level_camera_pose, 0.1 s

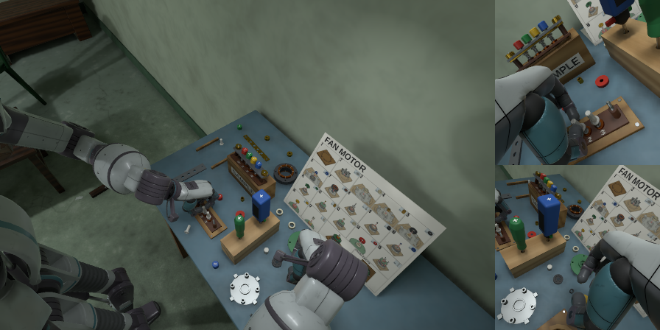R 101 799 298, -29 95 -10, 31 20 93, 8, tips 24 38 133, 26 78 136, 9 54 92. L -168 954 561, 3 100 2, -80 3 -60, 0, tips 24 -43 133, 27 -70 135, 9 -54 87. Base. Camera 999, -1 79 62, 100 2 0
R525700325471595490531520593008t500500500i500500500m500500500 L458739390503600502420503440000t500500500i500500500m500500500 B500500500

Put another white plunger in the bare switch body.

Rt500499500m500500499 L458739390502600502420503440000t500502500i500498500m500500501
